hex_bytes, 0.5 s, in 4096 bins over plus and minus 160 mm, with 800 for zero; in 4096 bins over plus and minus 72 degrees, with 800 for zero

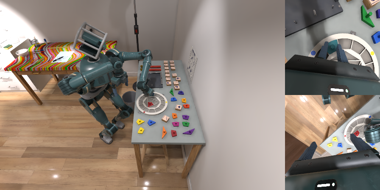R -176 684 764, 0 100 0, 53 0 85, 110. L 40 931 976, 39 81 43, 75 0 -67, 28. Base. Camera 967, -3 70 71, 100 4 0

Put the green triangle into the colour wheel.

800800800800800800000A179447D98187307EABE1800800800
